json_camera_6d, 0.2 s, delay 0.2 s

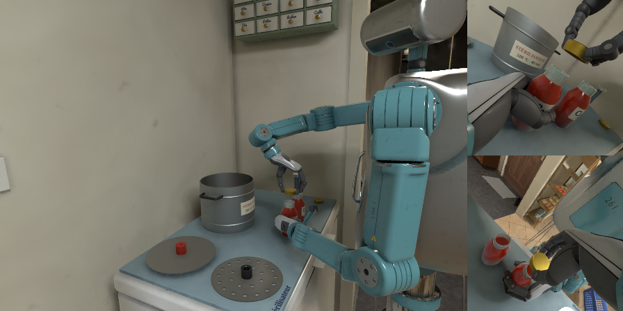R 204 122 1004, 4 98 20, 93 4 -37, 37, tips 16 20 124, 24 72 125, 7 72 125. L 219 240 1048, 48 9 87, 87 7 -49, 21, tips 15 -30 122, 21 -68 123, 4 -64 124. Base. Camera 504, -4 -98 -19
{"right": {"position": [0.204, 0.122, 1.004], "rotation": [0.367, -0.198, 0.909, 0.930, 0.038, -0.367], "gripper": 0.037, "thumb": [0.016, 0.020, 0.124], "index": [0.024, 0.072, 0.125], "middle": [0.007, 0.072, 0.125]}, "left": {"position": [0.219, 0.240, 1.048], "rotation": [0.105, -0.993, 0.048, 0.869, 0.069, -0.490], "gripper": 0.021, "thumb": [0.015, -0.030, 0.122], "index": [0.021, -0.068, 0.123], "middle": [0.004, -0.064, 0.124]}, "base": [0.000, 0.000, 0.000]}

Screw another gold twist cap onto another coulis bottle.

{"right": {"position": [0.201, 0.140, 1.004], "rotation": [0.342, -0.199, 0.918, 0.939, 0.033, -0.343], "gripper": 0.022, "thumb": [0.018, 0.046, 0.117], "index": [0.023, 0.059, 0.122], "middle": [0.006, 0.059, 0.121]}, "left": {"position": [0.220, 0.241, 1.049], "rotation": [0.107, -0.993, 0.049, 0.869, 0.069, -0.490], "gripper": 0.006, "thumb": [0.018, -0.052, 0.115], "index": [0.021, -0.056, 0.121], "middle": [0.004, -0.056, 0.120]}, "base": [0.000, 0.000, 0.000]}
